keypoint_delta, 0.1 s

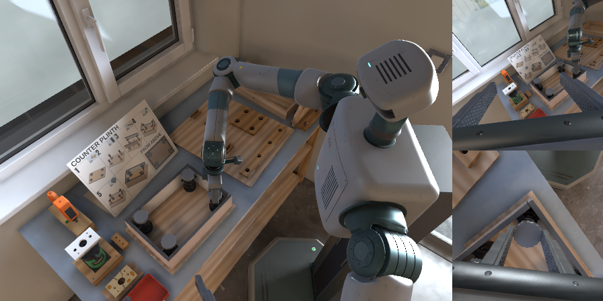R -40 1077 640, -1 100 0, 7 0 -100, 55. L -117 659 164, -41 41 82, 91 21 35, 128. Base. Camera 1205, 0 78 62, 100 0 0

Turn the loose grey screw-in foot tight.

R500500500496499495504500505 L500500500500500500500500500 B500500500
